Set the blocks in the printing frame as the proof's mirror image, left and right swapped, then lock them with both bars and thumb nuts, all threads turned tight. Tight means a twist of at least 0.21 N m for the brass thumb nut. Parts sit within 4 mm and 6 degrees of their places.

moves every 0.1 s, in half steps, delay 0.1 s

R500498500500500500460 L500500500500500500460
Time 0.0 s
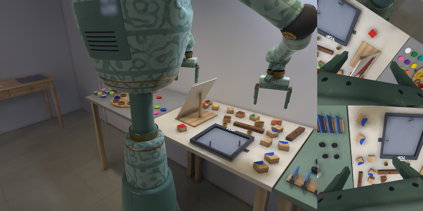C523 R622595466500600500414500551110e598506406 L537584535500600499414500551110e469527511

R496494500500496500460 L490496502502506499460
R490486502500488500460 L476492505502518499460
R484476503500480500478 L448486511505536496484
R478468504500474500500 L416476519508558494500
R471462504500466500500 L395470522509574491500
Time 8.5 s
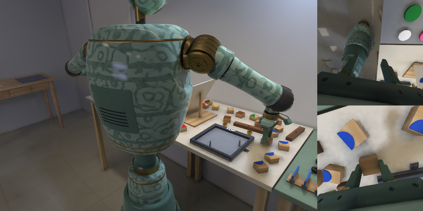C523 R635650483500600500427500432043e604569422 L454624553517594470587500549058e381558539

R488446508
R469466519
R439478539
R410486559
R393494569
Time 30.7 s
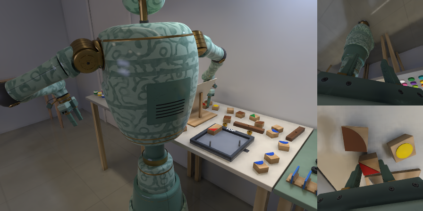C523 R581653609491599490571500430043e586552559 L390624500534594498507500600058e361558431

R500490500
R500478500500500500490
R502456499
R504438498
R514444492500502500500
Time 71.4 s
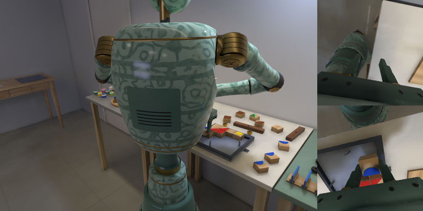C523 R556640494499600500431499572043e625569474 L492639521500600500578500563049e422569535

R501520502499500498500
R503538505e490510502
R502540504
R499534503
R499526507
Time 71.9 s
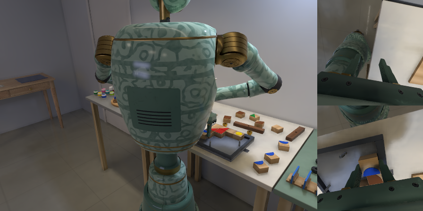C523 R557648495500600500431500572043e622572474 L492639521500600500578500563049e423569535

R501516511
R500508509
R500502504501500502512
hold
R499502503
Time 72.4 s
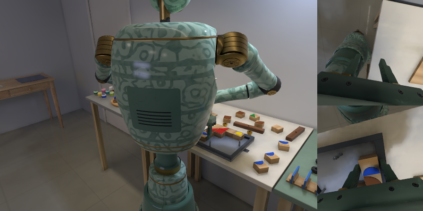C523 R557650496499600500431500572054e622572474 L492639521500600500578500563049e423569535

hold
R500498500
R499472498
R501446497499500498503
R513454509499498498500
R528478527500494500500
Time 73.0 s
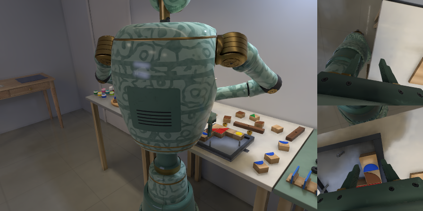C523 R557643496500600500431500572058e624569475 L492639521500600500578500563049e422569535

R549492554500490500500
R571496578500486500500
R579498587500482500500
R584498591500482500500
R581498590500482500500
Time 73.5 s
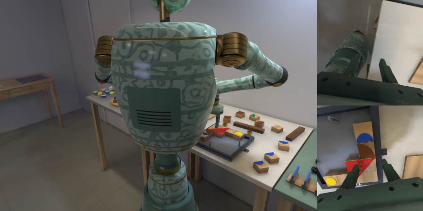C523 R574641515500600500422500563058e629561475 L492639521500600500578500563049e422569535

R584500591500480500500
R582502592501480497500
R581504590501482497500
R577512586502482499500
R570518576502484499500
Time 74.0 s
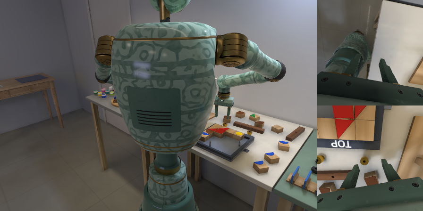C523 R594642538500600499414501550058e627559480 L492639521500600500577500563049e423569535

R549524554500488500500
R528522531
R510514513501496497500
hold
hold
